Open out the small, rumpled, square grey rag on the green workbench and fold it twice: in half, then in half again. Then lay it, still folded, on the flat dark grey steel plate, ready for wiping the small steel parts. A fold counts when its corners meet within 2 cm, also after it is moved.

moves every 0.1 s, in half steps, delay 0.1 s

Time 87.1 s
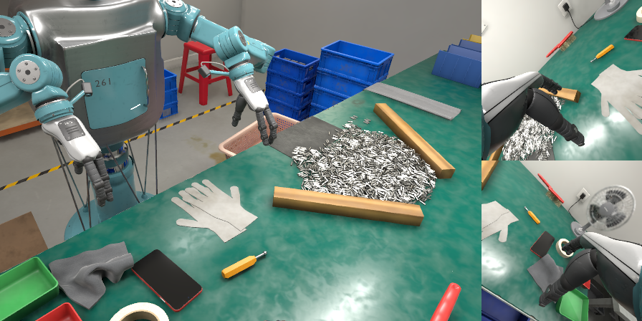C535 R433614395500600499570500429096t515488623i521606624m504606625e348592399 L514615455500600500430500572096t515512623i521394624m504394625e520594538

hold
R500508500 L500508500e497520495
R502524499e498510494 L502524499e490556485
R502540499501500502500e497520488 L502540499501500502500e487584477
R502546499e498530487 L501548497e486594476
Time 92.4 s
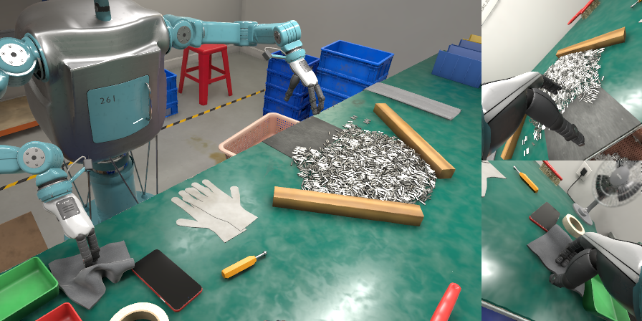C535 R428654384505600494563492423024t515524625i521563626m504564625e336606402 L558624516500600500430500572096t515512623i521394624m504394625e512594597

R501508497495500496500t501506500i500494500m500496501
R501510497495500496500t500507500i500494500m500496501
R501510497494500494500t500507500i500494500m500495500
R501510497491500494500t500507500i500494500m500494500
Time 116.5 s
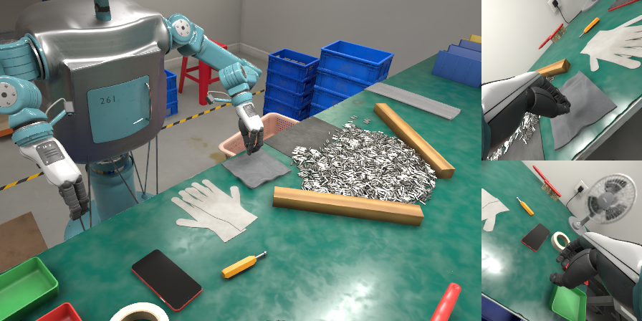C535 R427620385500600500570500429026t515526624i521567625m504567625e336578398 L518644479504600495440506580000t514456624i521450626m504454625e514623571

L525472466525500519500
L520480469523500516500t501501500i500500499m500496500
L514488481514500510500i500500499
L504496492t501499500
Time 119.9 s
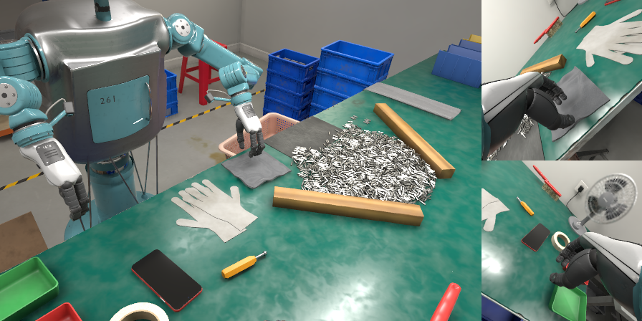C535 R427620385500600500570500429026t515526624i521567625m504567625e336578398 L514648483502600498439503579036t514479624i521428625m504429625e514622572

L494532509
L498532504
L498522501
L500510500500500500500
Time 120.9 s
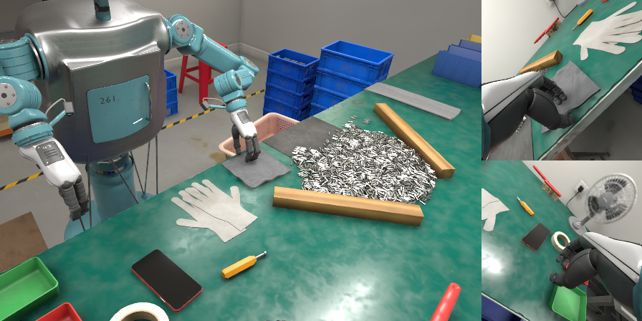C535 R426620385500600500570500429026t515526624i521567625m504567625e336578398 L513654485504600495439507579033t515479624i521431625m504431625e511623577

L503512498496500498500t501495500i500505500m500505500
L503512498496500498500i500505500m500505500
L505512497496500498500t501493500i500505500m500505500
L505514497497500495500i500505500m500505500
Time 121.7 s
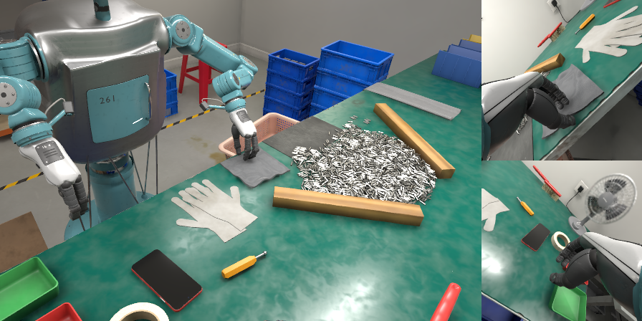C535 R426620385500600500570500429026t515526624i521567625m504567625e336578398 L513653484508599489440513579022t514480626i521443626m504442625e510623580

L503518498493500493500t501488499i500506500m500505500
Lt501490499i500506499m500506500
Lt501491499i500506498m500506499
Lt501493500m500506500
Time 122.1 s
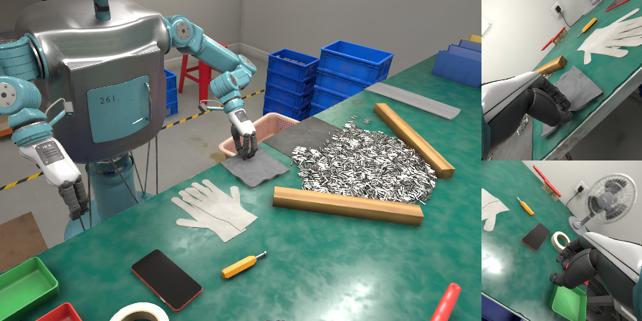C535 R426620385500600500570500429026t515526624i521567625m504567625e336578398 L513653484511598486440518578007t514471625i521449626m504448626e510623581

Lt500494500
Lt500495500
Lt500498499i499500500m500502499
Lt501492498i499503499m500504498
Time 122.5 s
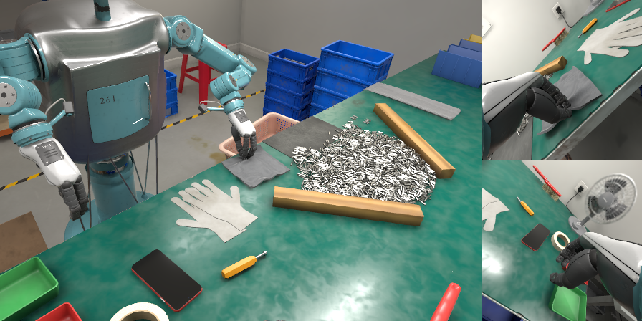C535 R426620385500600500570500429026t515526624i521567625m504567625e336578398 L513654484511598485440519578000t515465625i522451625m504452626e509624581

Lt501486495i499508497m501506496
Lt502482494i499510496m501507496
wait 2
L508494494504498502500
L514474488509498506500
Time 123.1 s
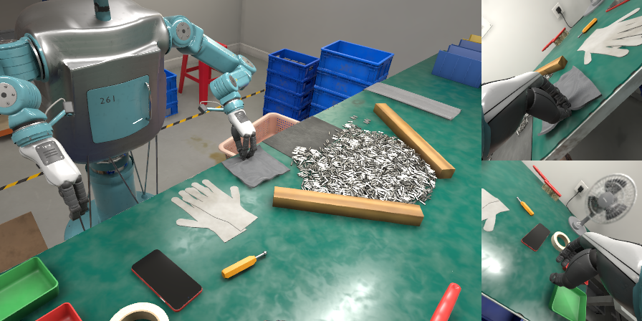C535 R426620385500600500570500429026t515526624i521567625m504567625e336578398 L514653484511598486440518578000t515464624i522452625m504453625e510624580

L519454478511500509500
L520446472515500512500
L525452469521500517500
L525464466526500521500
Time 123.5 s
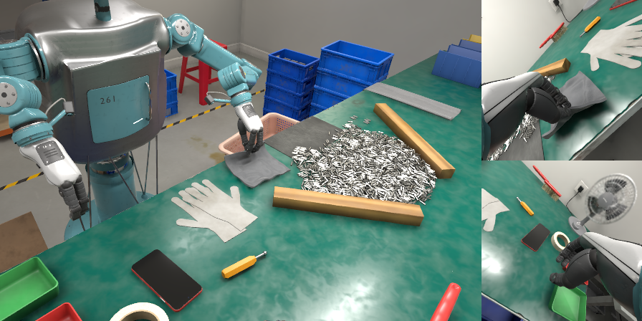C535 R426620385500600500570500429026t515526624i521567625m504567625e336578398 L517645479504600495438506579000t515464624i522452625m504454625e514623571

L524474467526500521500
L522482471523500516500
L513490484514500510500
hold
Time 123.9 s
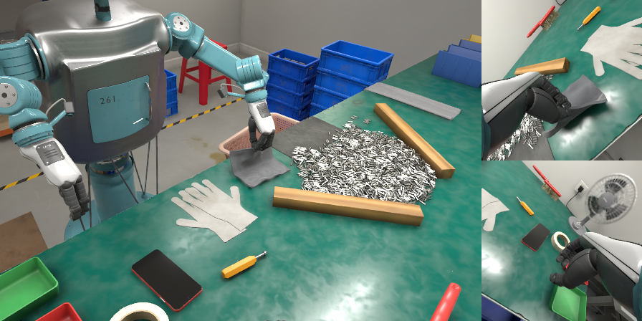C535 R427620385500600500570500429026t515526624i521567625m504567625e336578398 L522640474489599513439483578000t515464624i522452625m504454625e519620552

hold
hold
hold
hold
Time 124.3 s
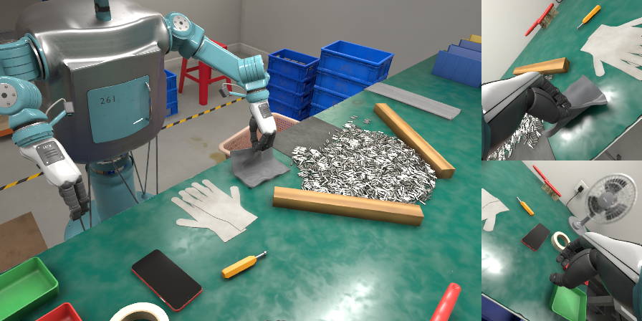C535 R427620385500600500570500429026t515526624i521567625m504567625e336578398 L522639474489599513439483578000t515464624i522452625m504454625e519620552

hold
hold
hold
hold
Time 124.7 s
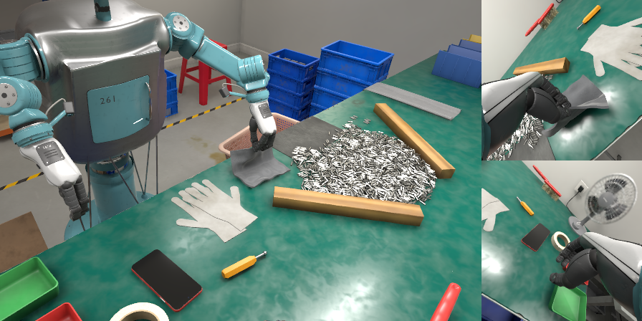C535 R427620385500600500570500429026t515526624i521567625m504567625e336578398 L522639474490599513439483578000t515464624i522452625m504454625e519620552

L511508483508506504500
L518516466517512511500
L522524454522516514500
L524530453523516516500
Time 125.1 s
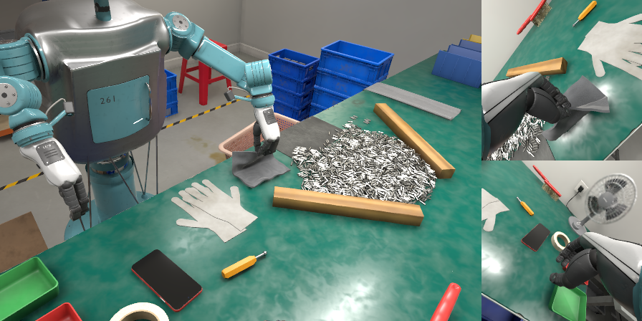C535 R427620385500600500570500429026t515526624i521567625m504567625e336578398 L524642469486597522445474579000t515464624i522452625m504454625e520619547

L524532460522512514500
L521534467519504511500
L517534474516500509500
L514530481513500508500
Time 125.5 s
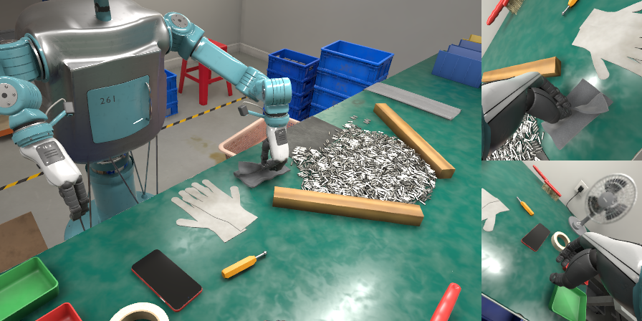C535 R427620385500600500570500429026t515526624i521567625m504567625e336578398 L528648462478590537454456577000t515464624i522452625m504454625e519616532

L509518489508500504500
L504506495
hold
hold
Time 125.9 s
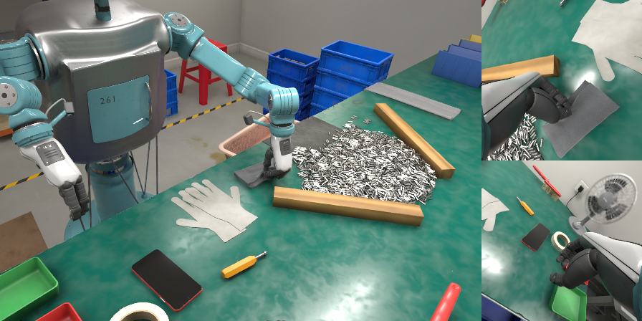C535 R426620385500600500570500429026t515526624i521567625m504567625e336578398 L530651460475587542455451575000t515464624i522452625m504454625e517615527

hold
L504500495500502500500
L505500489m500505497
L503500491t501489497i499503499m500499499
Lt501499499i499492500m500489500
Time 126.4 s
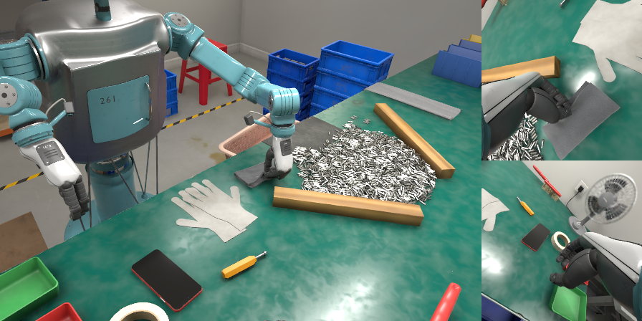C535 R427620385500600500570500429026t515526624i521567625m504567625e336578398 L530651459475587542456451575000t515464624i522452625m504454625e517614526

Lt500506500i500484501m500483501
L500500500t501508500i500481501m501485500
Lt500509501i500487500m500490500
Lt500504501i500496500
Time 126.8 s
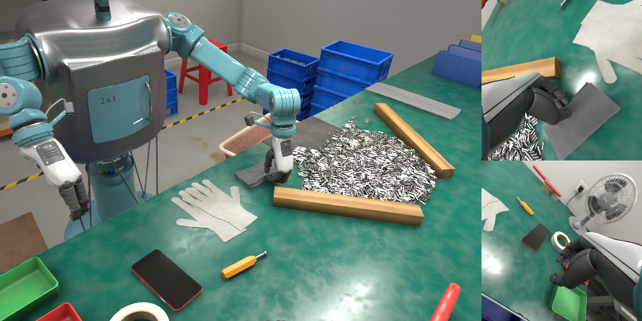C535 R427620385500600500570500429026t515526624i521567625m504567625e336578398 L530651459476587542456451575013t515467624i521439626m504439625e517614525

Lt500501500m500499500
L502498499499500498500t500502500i500499500m500498500
L503480498492496496500t500504500i500497500m500495501
L505460497484490491500t500503500i500498500m500497500
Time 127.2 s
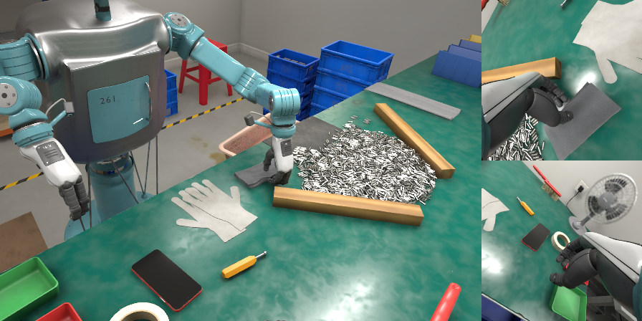C535 R427620385500600500570500429026t515526624i521567625m504567625e336578398 L531651459476588541455452576022t515472624i521434626m504435625e517614525

L508448502479484487500t500505500i500496500m500495500
L510450508478486486500
L509466511480502492500e514496539
L506484508484522498500
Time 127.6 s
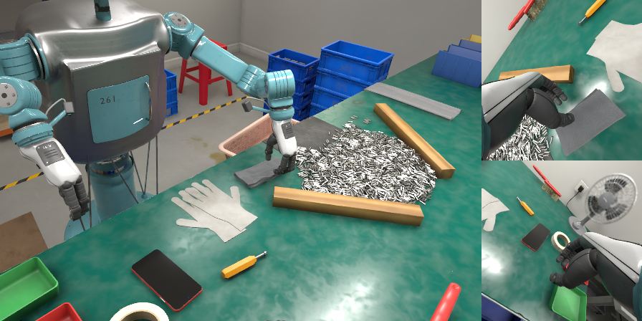C535 R426620385500600500570500429026t515526624i521567625m504567625e336578398 L533640459482595524446470579032t515477624i521430625m504429625e520614533

L504492509488534501500
L504494509489536502500
L506496513489536502500
L504498514488538503500
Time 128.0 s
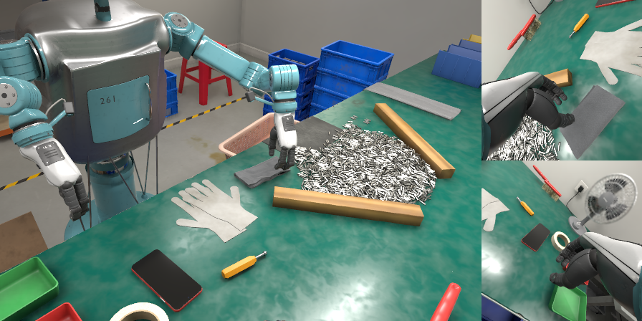C535 R427620385500600500570500429026t515526624i521567625m504567625e336578398 L534639461487597520468477592033t515477624i521429625m504429625e521614539

L506498516487538502500
L506498516488536501500
L507500517489536502500
L507502517488536503500
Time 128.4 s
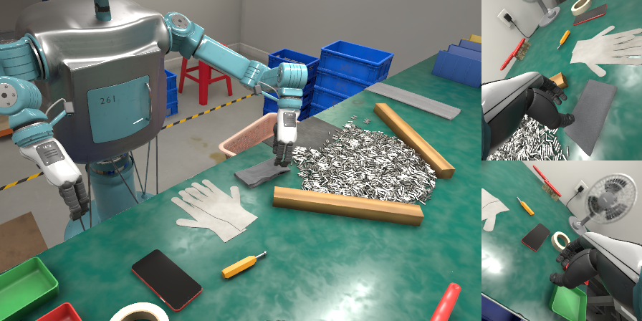C535 R427620385500600500570500429026t515526624i521567625m504567625e336578398 L535639464491598515495485599033t515477624i521429625m504429625e522614544

L508502519487536502500
L506502520488536501500
L507500517489538502500
L507500517489538502500
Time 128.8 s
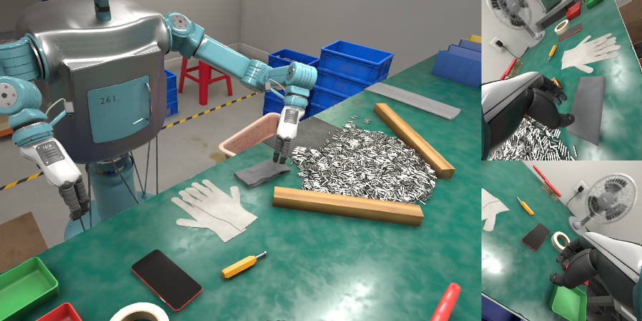C535 R426620385500600500570500429026t515526624i521567625m504567625e336578398 L537639467492599508521494597033t515477624i521429625m504429625e522615547

L508502519488536501500
L506502520488536501500
L507502517489536502500
L507502517489538502500
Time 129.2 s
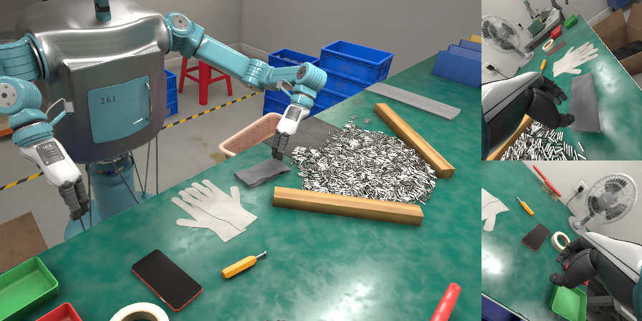C535 R427620385500600500570500429026t515526624i521567625m504567625e336578398 L538639471493600502544502590033t515477624i521429625m504429625e522615548

L507500517488538501500
L508500519487536502500
L507500517488536503500
L507502517489534502500
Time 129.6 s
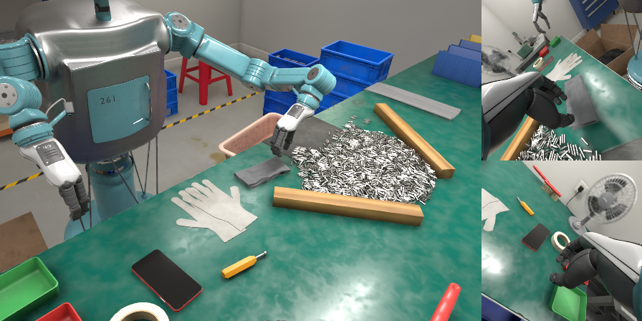C535 R427620385500600500570500429026t515526624i521567625m504567625e336578398 L540640475490599494568511572033t515477624i521429625m504429625e522613546

L506502513493528500500
L504500509494520499500
L502500506496512501500
L501500502
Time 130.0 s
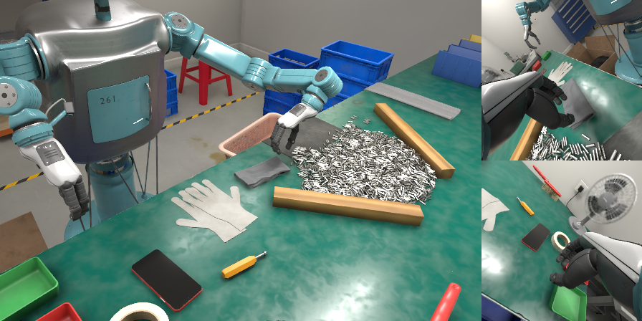C535 R427620385500600500570500429026t515526624i521567625m504567625e336578398 L540640477489599491579514560033t515477624i521429625m504429625e523612544

hold
hold
hold
L501516502502500499500t500501500i500499500m500499500
L501532502502502499500
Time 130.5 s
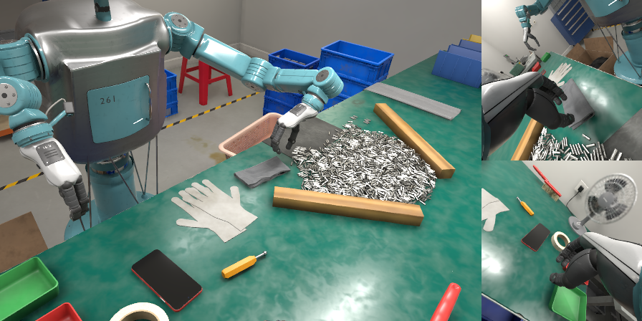C535 R427620385500600500570500429026t515526624i521567625m504567625e336578398 L540640477489599491579515559033t515477624i521429625m504429625e523612543

L501544502502504499500
L501546502502504499500
L500542500
L498534501
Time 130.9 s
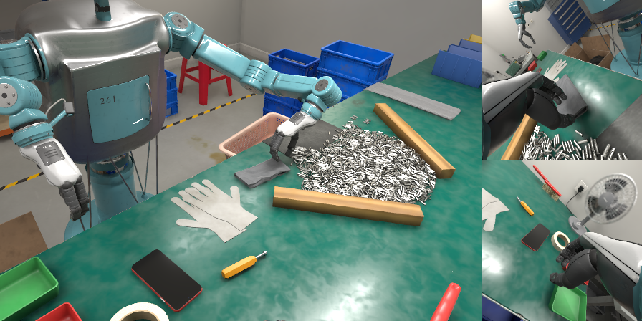C535 R427620385500600500570500429026t515526624i521567625m504567625e336578398 L541648477489599492580513558035t515478624i521428626m504428625e522614543

L498528501
L501524502
L500516500
L500512500
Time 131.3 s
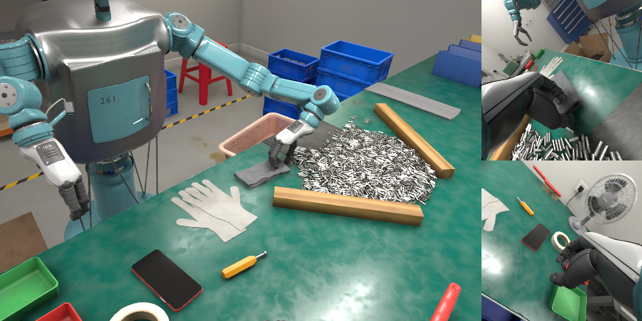C535 R426620385500600500570500429026t515526624i521567625m504567625e336578398 L541653477489599492581513558034t515477624i521428626m504428625e521616543

hold
hold
Lt500502501i499500500
Lt500497500i500506500m500505500
L497510499498500504500t500496500
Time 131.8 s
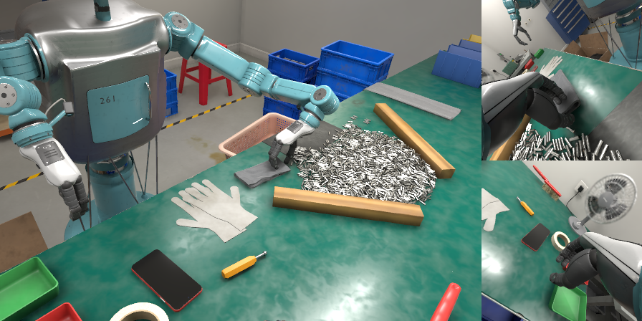C535 R426620385500600500570500429026t515526624i521567625m504567625e336578398 L541654477490599492581512558034t515477624i521428626m504428625e521616543

L496512498497500507500i500506500m500505500
L496512498497500507500i500506500m500505500
L496512498497500507500t500496500i500506500m500505500
L493512497496500508500i500506500m500505500
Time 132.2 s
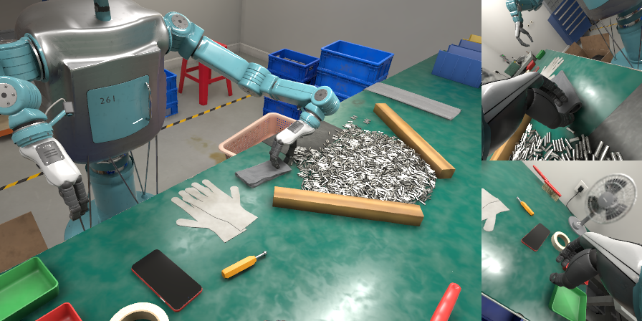C535 R426620385500600500570500429026t515526624i521567625m504567625e336578398 L541653477487599491580516558025t516475624i521436626m504435625e520616542

L493512497494500509500t500496500i500507499m500505500
L493514497493500512500i500507499m500505500
L495514496492500513500t500495500i500506500m500505500
L493514497491500516500t500496500i500505500m500505500
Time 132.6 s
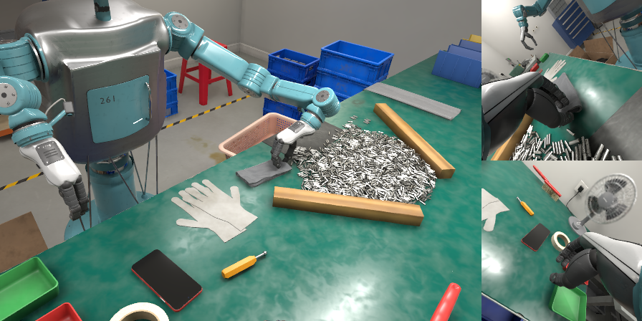C535 R426620385500600500570500429026t515526624i521567625m504567625e336578398 L540653477482598487579522557017t515473624i521443625m504440625e520617542

L493516497489500519500t499496500i500505500m500505500
L494516499485500524500t500496501i500506500m500505500
L496516498484500523500t500497501i500506500m500506500
L496516498488502515500t500497501i500507499m500506500
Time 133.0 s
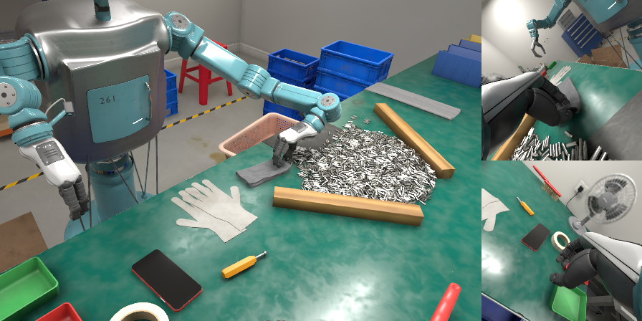C535 R426620385500600500570500429026t515526624i521567625m504567625e336578398 L539653476470593478575537555007t515467624i522446627m504445626e520617540

L495516496496502508500t500502500i499504498m500506499
L495516496499500506500t501500500i499505498m500502499
Lt501494499i498509497m501504498
Lt501488497i498513496m501505497
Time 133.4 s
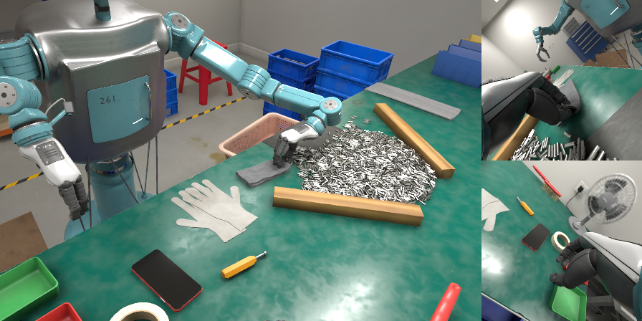C535 R426620385500600500570500429026t515526624i521567625m504567625e336578398 L539653476465590475573543553003t515465624i522447626m504448626e520617538

L494514499t502485495i498515494m501507496
hold
Lt502485495
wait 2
L492502496507500493500
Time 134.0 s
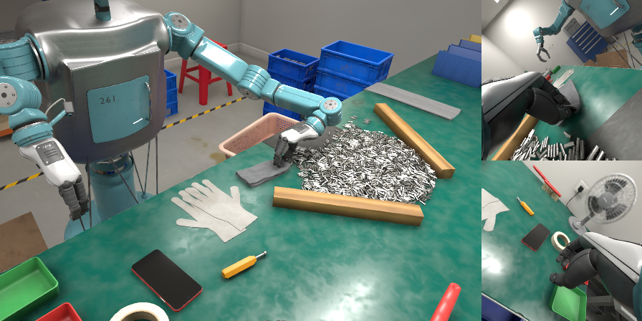C535 R426620385500600500570500429026t515526624i521567625m504567625e336578398 L539653476465590475573543553001t515465624i521449626m505449626e520617538

L487488492514500481500
L483472489518500473500
L483460489522500471500e511484519
L481458486523500470500
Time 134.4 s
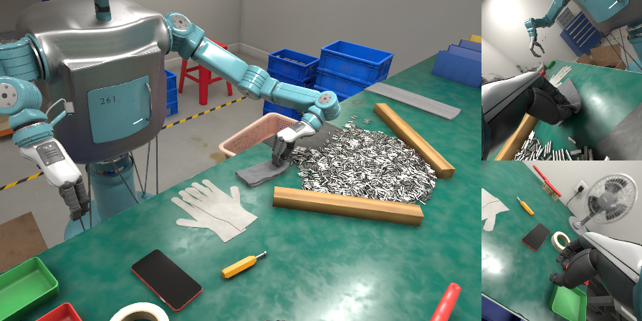C535 R427620385500600500570500429026t515526624i521567625m504567625e336578398 L537651475476596483578530556001t515465624i521449626m505449625e520618541

L477462484522500468500
L471466478520500469500
L466468475522500471500
L466474475519500475500
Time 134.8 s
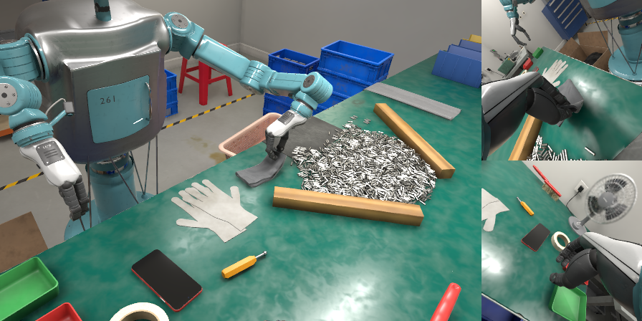C535 R427620385500600500570500429026t515526624i521567625m504567625e336578398 L533642471501600501581498559001t515466624i521450626m505450625e522613540

L468480478516500477500
L479490487
hold
L500500500500500500500
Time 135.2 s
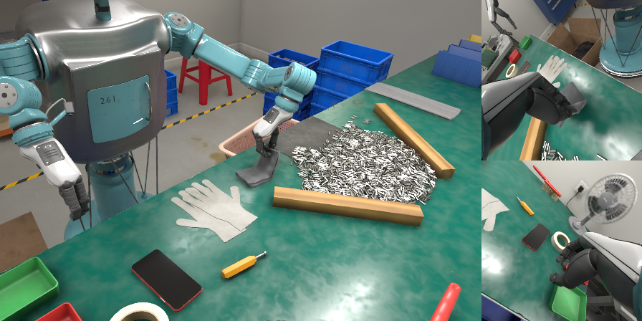C535 R426620385500600500570500429026t515526624i521567625m504567625e336578398 L528638468514598510580482558001t515466624i521450625m505450625e522611537

L502500499
hold
hold
L483508489506502491500
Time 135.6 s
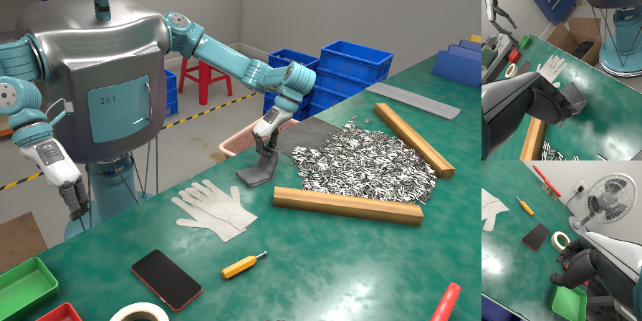C535 R426620385500600500570500429026t515526624i521567625m504567625e336578398 L528638468514598511580482558001t515466624i521450625m505450625e522611536

L464514478514504481500
L453520469518504473500e496486462
L453526469520504472500e495482457
Re498490501 L458532473517502474500
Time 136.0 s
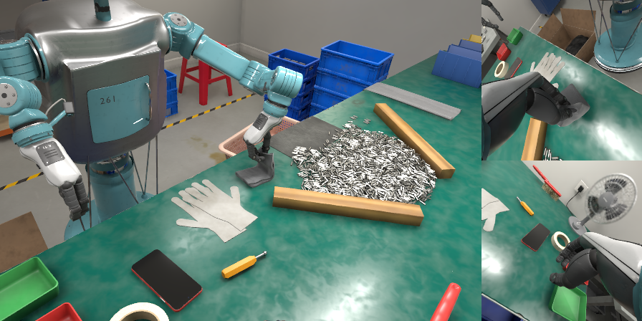C535 R427620385500600500570500429026t515526624i521567625m504567625e336578398 L521641464529594520577465553001t515467624i521451625m505451624e521609529

L464534476513502479500m500504498
L473534482511500483500
L478532486510500486500
L487520492
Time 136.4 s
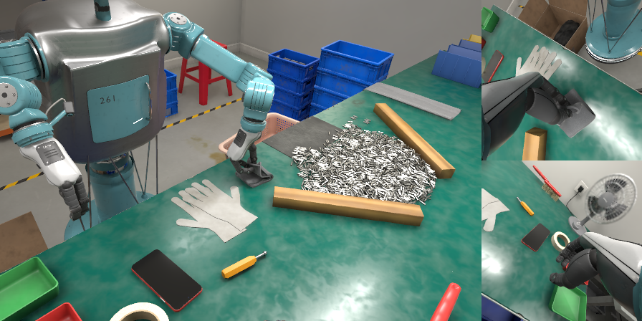C535 R427620385500600500570500429026t515526624i521567625m504567625e335577399 L515647460541587528572450549001t515467624i521451625m504451624e518610523

hold
L500500500500500500500
hold
hold
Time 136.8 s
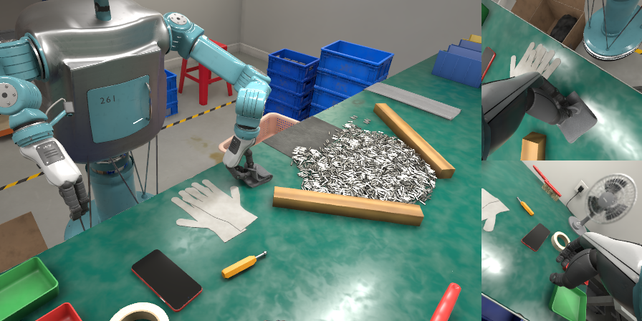C535 R427620385500600500570500429026t515526624i521567625m504567625e335577399 L514650459544585530570447547001t515467625i521451625m504451624e517610521

L495500496
L491500494
Lt501487496i500506497m500499499
Lt501497499i500493501m500491501
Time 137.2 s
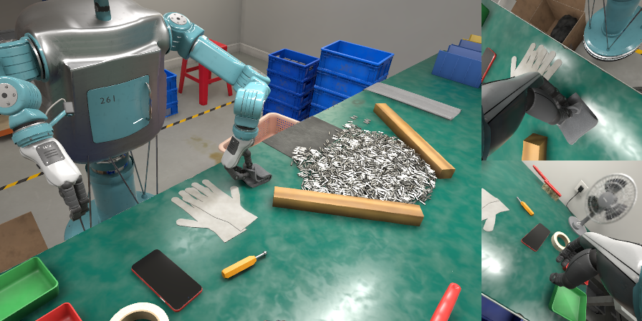C535 R426620385500600500570500429026t515526624i521567625m504567625e335577399 L513650458544585530570447547001t515467625i521451625m504451624e517610521

L500500500t500503500i500484501m500486501
Lt500505500i500483501m500486501
Li500488499
Li500496499m500497500
